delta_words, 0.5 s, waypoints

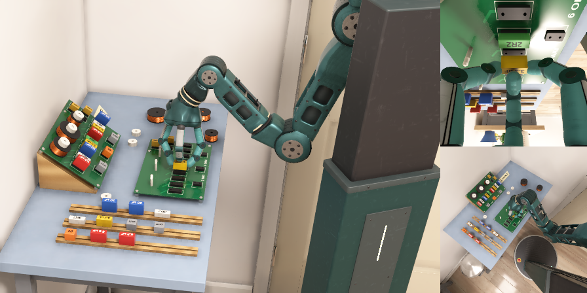R -38 893 1383, -3 93 -37, 83 -19 -53, 21, tips 0 -24 152, 23 13 151, 6 -3 137. Base. Camera 949, 4 52 85, 100 -7 0

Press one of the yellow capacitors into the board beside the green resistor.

R right 1 down 13 close 15t500528485i465480477m500500500
